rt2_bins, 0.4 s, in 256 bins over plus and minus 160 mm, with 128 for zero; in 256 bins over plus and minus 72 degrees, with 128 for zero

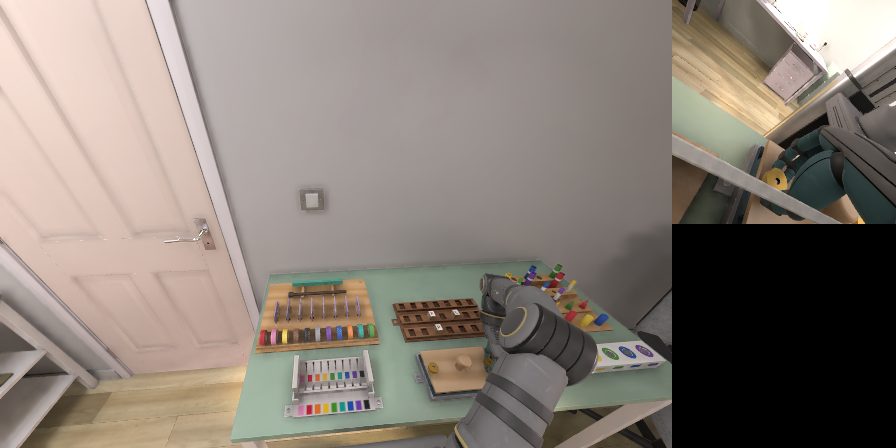R 314 -308 61, -1 0 -100, -95 31 1, 19, tips 13 21 104, 18 54 105, 3 52 105. Base. Camera 29 150 724, 84 -8 -53, -9 -100 0

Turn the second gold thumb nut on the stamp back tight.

0 128 128 128 128 128 133 180 126 112 133 129 139 131 128 136 131 128 128 128
